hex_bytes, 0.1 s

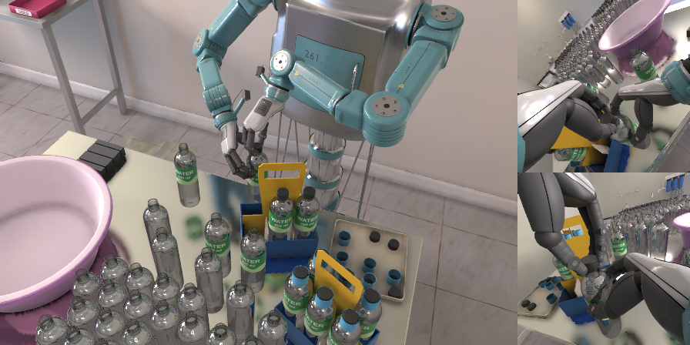R 10 851 882, 75 57 -34, -41 0 -91, 52, tips 14 14 124, 21 81 125, 5 81 125. L 10 780 882, 0 100 0, 59 0 80, 20, tips 15 -28 124, 22 -62 126, 4 -63 125. Base. Camera 1003, 2 71 71, 100 -2 0

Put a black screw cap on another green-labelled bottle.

8008008008008008009DF800800800800800800800800800800800800800800800F27800800800800800800800800800800800800
